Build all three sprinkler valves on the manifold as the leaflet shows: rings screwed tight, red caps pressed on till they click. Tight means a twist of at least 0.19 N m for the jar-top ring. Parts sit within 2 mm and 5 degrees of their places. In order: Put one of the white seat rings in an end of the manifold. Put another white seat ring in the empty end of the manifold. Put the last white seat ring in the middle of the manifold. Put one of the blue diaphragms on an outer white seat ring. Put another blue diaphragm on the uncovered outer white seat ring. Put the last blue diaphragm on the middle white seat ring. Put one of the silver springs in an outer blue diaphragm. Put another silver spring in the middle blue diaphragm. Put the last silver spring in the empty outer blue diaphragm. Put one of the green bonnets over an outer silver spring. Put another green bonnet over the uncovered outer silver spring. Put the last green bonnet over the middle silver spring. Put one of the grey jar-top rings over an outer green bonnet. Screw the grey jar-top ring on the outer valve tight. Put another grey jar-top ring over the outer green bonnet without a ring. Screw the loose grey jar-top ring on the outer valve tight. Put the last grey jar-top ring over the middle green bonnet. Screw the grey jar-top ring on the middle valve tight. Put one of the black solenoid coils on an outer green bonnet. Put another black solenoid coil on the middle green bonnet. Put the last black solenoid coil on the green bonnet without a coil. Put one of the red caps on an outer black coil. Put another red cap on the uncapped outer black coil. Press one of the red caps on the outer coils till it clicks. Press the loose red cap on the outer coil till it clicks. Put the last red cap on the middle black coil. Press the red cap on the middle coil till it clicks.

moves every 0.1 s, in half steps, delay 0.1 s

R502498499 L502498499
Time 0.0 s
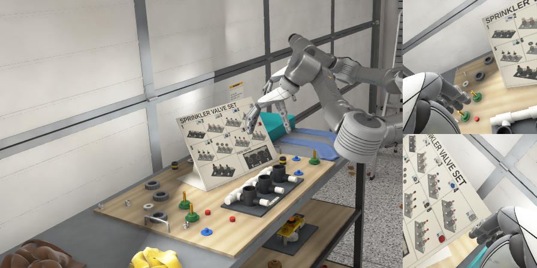C517 R576617728500600500403500524104t509490633i525612635m507613635r489613631e663601773 L548611603500600500597500476104t509510633i525388635m506387635r489387631e593591514

hold
Lr500511501
Lr499545493
Li501500500r499563468
Lr500553443
Lr500524450
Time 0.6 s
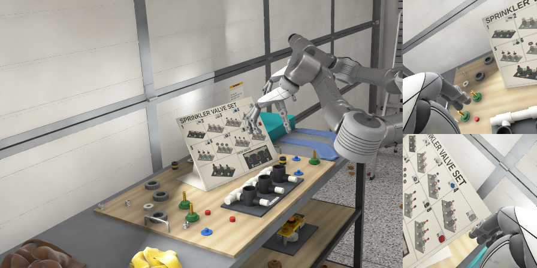C517 R576617728500600500403500524104t509490633i525612635m507613635r489613631e663601773 L548610603500600500597500476104t509510633i525388635m506387635r488433622e593591514

Lr501504473
hold
Lr501500498
hold
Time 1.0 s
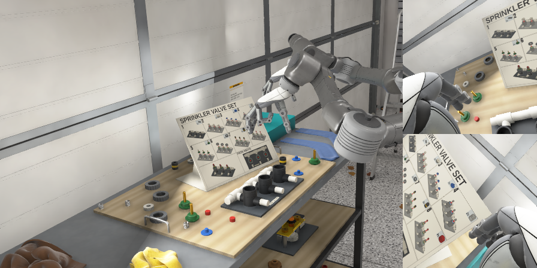C517 R576617728500600500403500524104t509490633i525612635m507613635r489613631e663601773 L548610603500600500597500476104t509510633i526388635m506387635r489457572e593591514

Rr500489501
Rr499455493
Ri501500500r499437468
Rr500447443
Rr500476450
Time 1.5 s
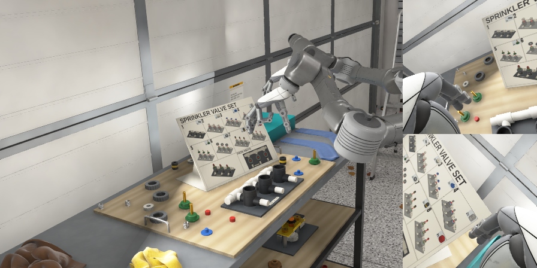C517 R576617728500600500403500524104t509490633i525612635m507613635r488555611e663601773 L548610603500600500597500476104t509510633i526388635m506387635r489457571e593591514

Rr501496473
hold
hold
R502494499 L504494499
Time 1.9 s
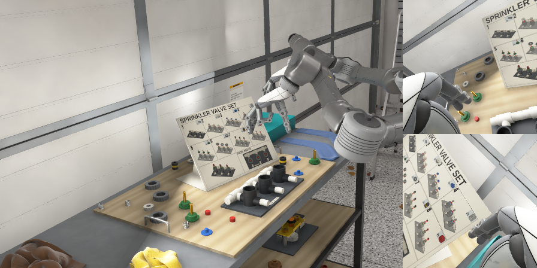C517 R576617728500600500403500524104t509490633i526612635m507613635r489543572e663601773 L548610603500600500597500476104t509510633i526388635m506387635r489457571e593591514

R502484499e497488499 L504486499e499488503
R504472499e497474499 L502472499e498476501
R503458497e497462499 L501458497e498462501
R503448497e495456498 L503448497e497456503
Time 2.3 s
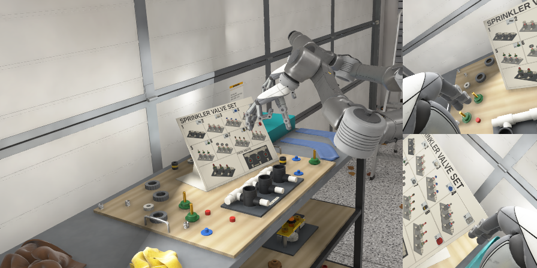C517 R576615728500600500403500524104t509490633i526612635m507613635r489543572e663598773 L548608603500600500597500476104t509510633i526388635m506387635r489457571e593588514

R502440499e492450496 L502440499e497450503
R502442499e495450498 L502442499e497450503
R502450499e495454498 L502450499e497454503
R502452499e496456499 L502454499e497458503
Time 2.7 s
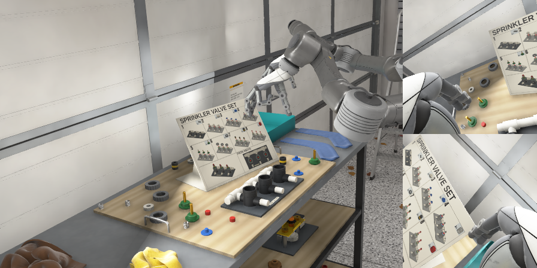C517 R576602728500600500403500524104t509490633i526612635m507613635r489543572e662588773 L548595603500600500597500476104t509510633i526388635m506387635r489457571e592578515

R502452499e497456499 L502454499e497458503
R502452499e497454499 L504452499e499454503
R504454499e496458499 L504454499e498460501
R504458499e495462498 L504458499e498464501
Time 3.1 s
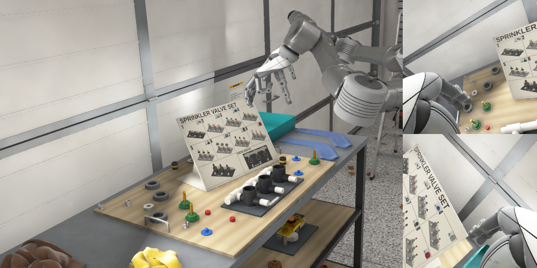C517 R576594728500600500403500524104t509490633i526612635m507613635r489543572e662578773 L548586603500600500597500476104t509510633i526388635m506387635r489457571e592568515

R501460497e495464498 L502460499e497464503
R501458497e495460498 L502458499e498460501
R502456499e497458499 L502458499e498460501
R504464499e500462500 L503464497e500462500
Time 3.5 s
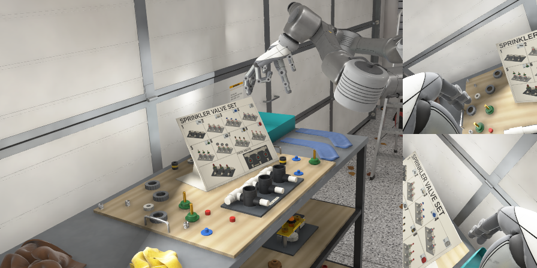C517 R576584728500600500403500524104t509490633i526612635m507613635r489543572e662569773 L548577603500600500597500476104t509510633i526388635m506387635r489457571e592559515

R504476499e499476498 L504476499e499474503
L502490499
hold
hold
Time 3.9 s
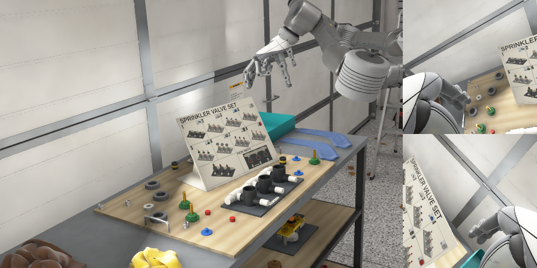C517 R576580728500600500403500524104t509490633i526612635m507613635r489543572e663564773 L549573603500600500597500476104t509510633i526388635m506387635r489457571e593554514

hold
hold
hold
B501504497
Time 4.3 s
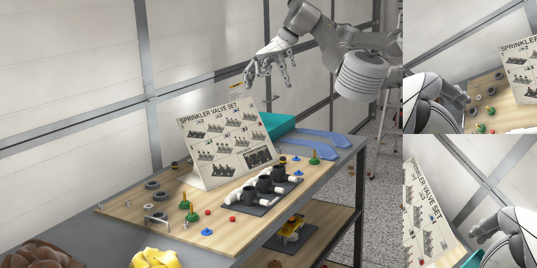C517 R576580728500600500403500524104t509490633i526612635m507613635r489543572e663564773 L548573603500600500597500476104t509510633i526388635m506387635r489457571e593554514

B502511493
B504518488
B505524484
B506531480
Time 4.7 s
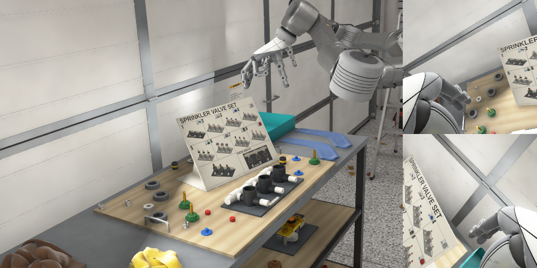C517 R577580727500600500403500526104t509490633i526612635m507613635r489543572e664564770 L546573602500600500596500474104t509510633i526388635m506387635r489457571e589554513

B508538476
B510544472
B511549468
B512553464
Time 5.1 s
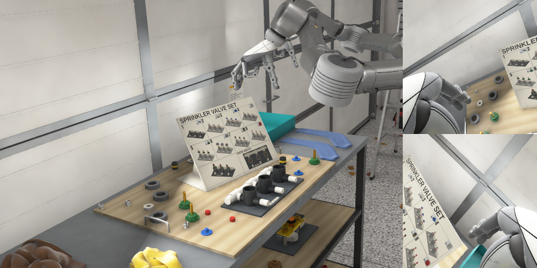C517 R577580721500600500406500533104t509490633i526612635m507613635r489543572e667564759 L537573599500600500594500467104t509510633i526388635m506387635r489457571e575554507

B513558461
B514562459
B515566457
B516569455
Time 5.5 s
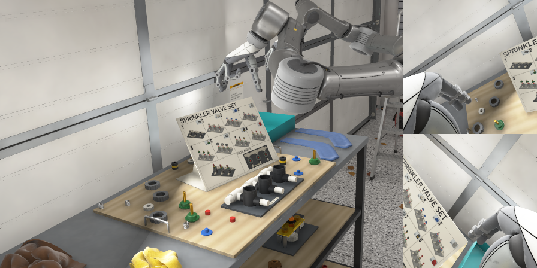C517 R578580713500600500410500544104t509490633i526612635m507613635r489543572e671564741 L524573596500600500590500456104t509510633i526388635m506387635r489457571e552554501

B517572453
B517573452
L500498497 B517574452
B517573452
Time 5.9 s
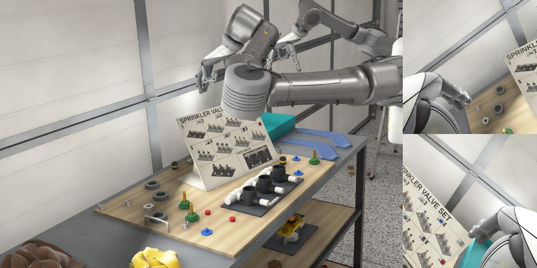C517 R576580702500600500417500556104t509490633i526612635m507613635r489543572e673564718 L507573594500600500583500444104t509510633i526388635m506387635r489457571e522554496

B518573452
B517572452
B517571453
B516569455
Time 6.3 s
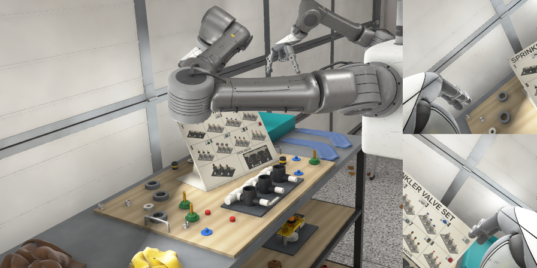C517 R574580692500600500426500567104t509490633i526612635m507613635r489543572e672564694 L490573595500600500574500433104t509510633i526388635m506387635r489457571e492554496

B515566457
B514562459
B513558462
B512554465
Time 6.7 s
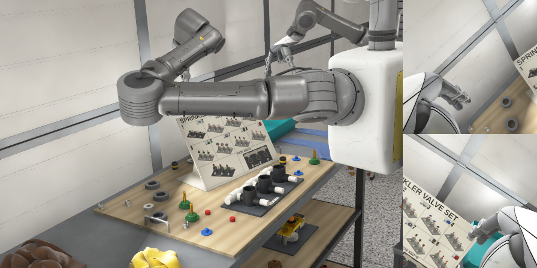C517 R571580684500600500433500574104t509490633i526612635m507613635r489543572e668564673 L477573596500600500567500426104t509510633i526388635m506387635r489457571e464554499

B511548468
B510543472
B508537476
B506531480
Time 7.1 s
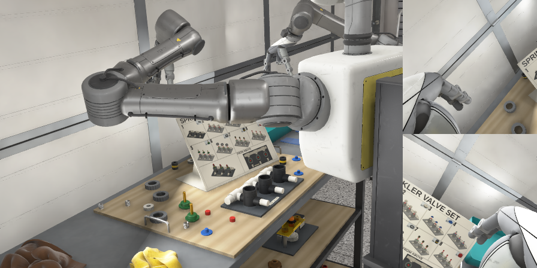C517 R567580678500600500441500581104t509490633i526612635m507613635r489543572e663564658 L465573600500600500559500419104t509510633i526388635m506387635r489457571e444554504

B505524484
B504517488
B502510493
hold
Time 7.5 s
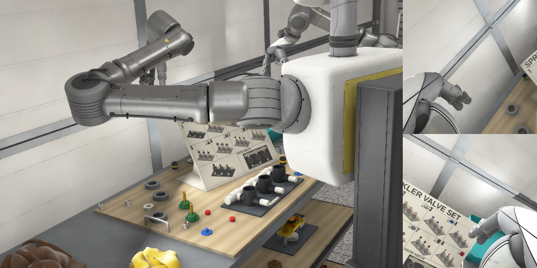C517 R566580675500600500445500583104t509490633i526612635m507613635r489543572e660564650 L460573602500600500555500417104t509510633i526388635m506387635r489457571e433554507

hold
hold
hold
hold
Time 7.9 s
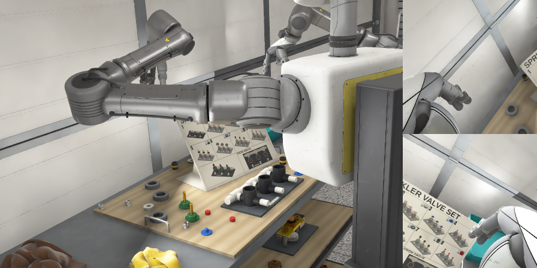C517 R566580675500600500445500584104t509490633i526612635m507613635r489543572e660564649 L461573602500600500555500416104t509510633i526388635m506387635r489457571e433554507

hold
R500498496
R498500492495502504500
R491500486490504510500e500502500
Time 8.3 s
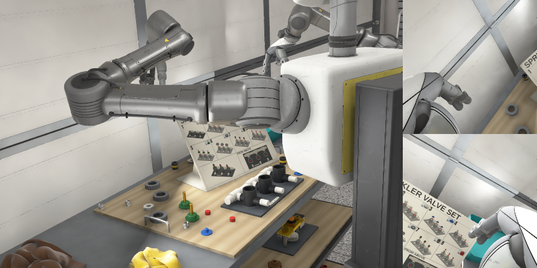C517 R566580675500600500445500584104t509490633i526612635m507613635r489543572e660564649 L460573602500600500555500416104t509510633i526388635m506387635r489457571e433554507

R485502478484506517500e503506499
R479502471479508523500e508510498
R472502463471510530500e509510496
R469496456463516535500e512514495
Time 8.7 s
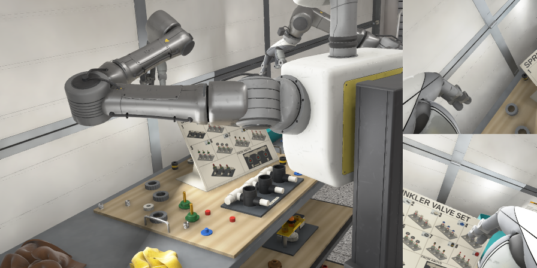C517 R562581671489599489448503585104t509490633i526612635m507613635r489543572e661565649 L460573602500600500555500416104t509510633i526388635m506387635r489457571e433554507

R466490450453520541500e513514493
R463482446442524544500e515516492
R463470446433528546500e521516491
R466458450423534547500e519518490
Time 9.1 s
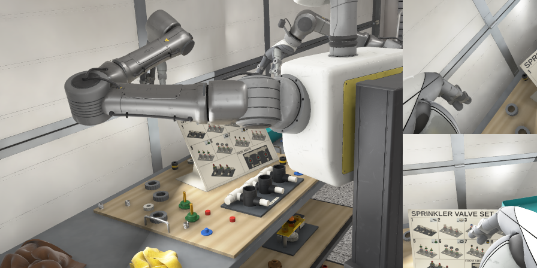C517 R553578658456580459459522588104t509490633i526612635m506613635r489543572e665567647 L460573602500600500555500416104t509510633i526388635m506387635r489457571e433554507

R469444456412538550500e525518486
R472430467400542551500e525518486
R479420484390544548500e523518487
R487410502378546546500e524518485
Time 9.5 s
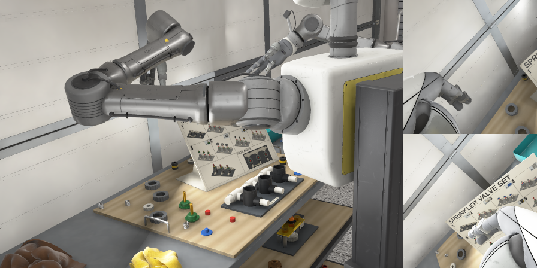C517 R545563650422524442468564570104t509490633i526612635m506613635r489543572e670569644 L460573602500600500555500416104t509510633i526388635m506387635r489457571e433554507

R495406522370546544500e521514486
R505412541361544544500e518516487
R513424561355542542500e518518487
R522442578349540541500e516514488
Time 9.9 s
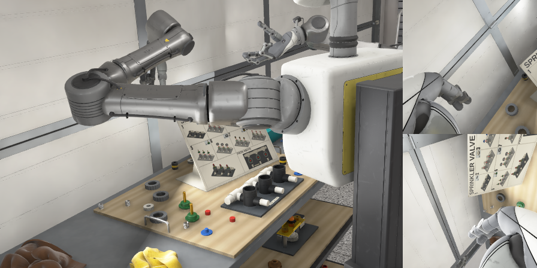C517 R543542658411458482456590504104t509490633i526612635m506613635r489543572e675571641 L460573602500600500555500416104t509510633i526388635m506387635r489457571e433554507

R526462579345534540500e518512487
R522480561346528538500e508510493
R508486527348520539500e501510498
R499486506355516542500e488510505
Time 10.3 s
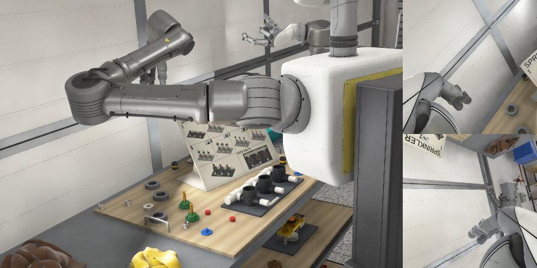C517 R548535676428458556431538439104t509490633i526612635m506613635r489543572e680571638 L460573602500600500555500416104t509510633i526388635m506387635r489457571e433554507

R501494523365522544500
R514514567378534537500
R531536603391544530500e469528515
R542562616400550521500e465538515
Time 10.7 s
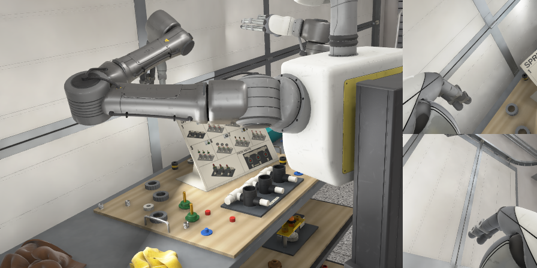C517 R551538687448510585420460455104t509490633i526612635m506613635r489543572e677573640 L460573602500600500555500416104t509510633i526388635m506387635r489457571e433554507

R546588601404550514500e465534515
R544600571409546508500e466530513
R541606542415542502500e467532512
R536604517420538496500e467524512
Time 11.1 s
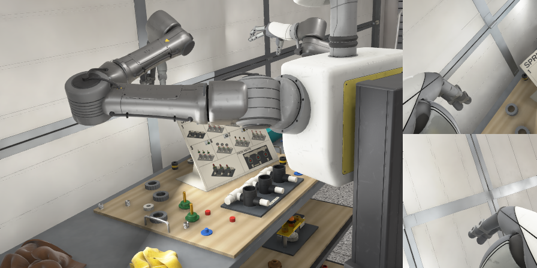C517 R560559706472562573420442518104t509490633i526612635m506613635r489543572e672579642 L460573602500600500555500416104t509510633i526388635m506387635r489457571e433554507

R530602498427532493500e469520511
R527592483432526491500e472516510
R526580473440522489500e473518508
R521566466448516488500e473514508
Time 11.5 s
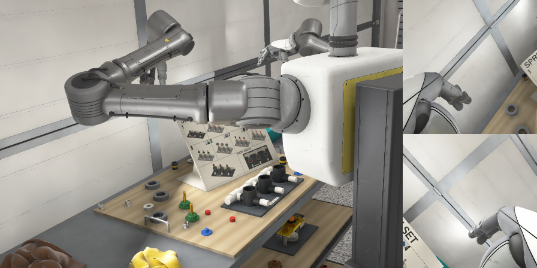C517 R567581704487592536427466559104t509490633i526612635m506613635r489543572e667583643 L460573602500600500555500416104t509510633i526388635m506387635r489457571e433554507

R517554464456512488500e476512507
R515540467464510487500e480508508
R513530471472508489500e483504507
R508520477480504491500e486506504
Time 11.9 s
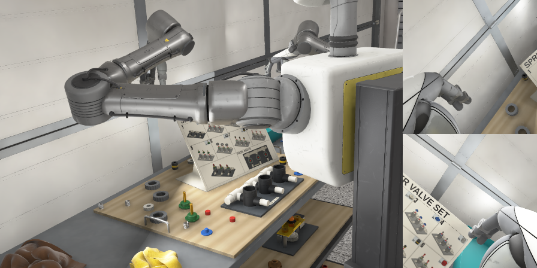C517 R571593696497600508431492572104t509490633i526612635m506613635r489543572e664586644 L460573602500600500555500416104t509510633i526388635m506387635r489457571e433554507

R506512485487502495500
R503504490
hold
hold
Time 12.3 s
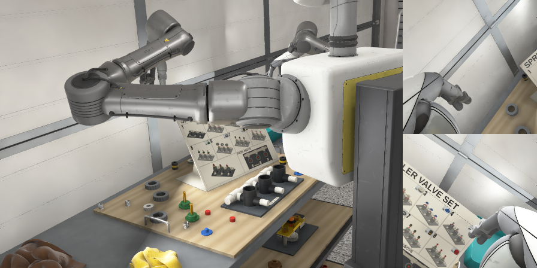C517 R572596693500600500432500573104t509490633i526612635m506613635r489543572e662587645 L460573602500600500555500416104t509510633i526388635m506387635r489457571e433554507

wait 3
R502496496
hold
hold
L501500498t500498501i500501500
L498512499500504500500t501494501i500504501m500504500
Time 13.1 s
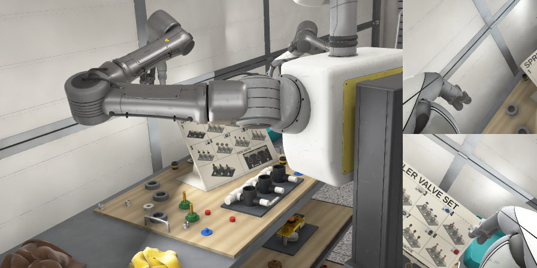C517 R572595693500600500432500573104t509490633i526612635m506613635r489543572e662586645 L460573602500600500555500416104t509510633i526388635m506387635r489457571e433554507

L493528501500508500500t501491501i500507501m500507500
L486554504500514500500t502490500i500510500m500510500
L480578508500522500500i500511500m500511500
L476598510500528500500i500509499m500511500
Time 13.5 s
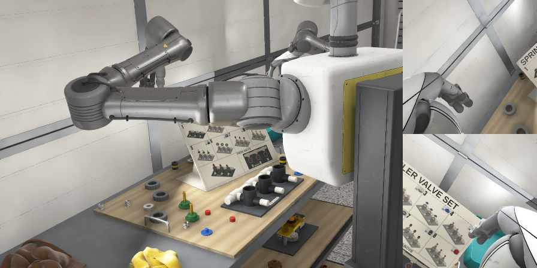C517 R573595693500600500432500573104t509490633i526612635m506613635r489543572e662587645 L459577603500600499552500414094t510504634i526394636m506393635r489457571e432557505

L474608511503532499500t500498499i500509500m500511500
L476614510503536499500t501495500i500510500m500510500
L476614510502538501500t501491500i500505500m500505500
R502498496 L476612510502540501500t502489500i500504500m500504500
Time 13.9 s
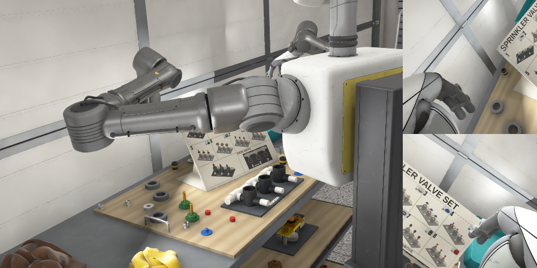C517 R572595693500600500432500573104t509490633i526612635m506613635r489543572e662587645 L454601606500600499529499404071t511496634i526409636m506409635r489457571e432570499

L476612512503540499500t500492500i500505500m500505499r500500499
L476612512503540499500t500501500i500501500m500501500r500499500
L476612510502540501500t500500499i500501500m501500500r500500501
L478612511502540501500t500499500i500499500r500500501e508536518
